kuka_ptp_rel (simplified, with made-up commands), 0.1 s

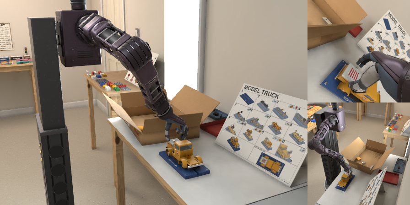R joints 38 81 -95 117 -5 -37 94, 338 -321 89, 0 -1 -100, 100 1 0, 52, tips 13 7 105, 20 72 106, 5 72 106, -9 34 55, -18 33 50. Torso joints 808. Base. Camera -213 -1349 575, 39 88 -28, 91 -41 -1

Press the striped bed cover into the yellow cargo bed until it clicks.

PTP_REL {A1 -0.19, A2 0.11, A3 0.11, A4 -0.20, A5 -0.36, A6 0.78, A7 0.64}
GRIP(30.1)
SET_middle({middle_x 0.0, middle_y -2.8, middle_z 0.2})
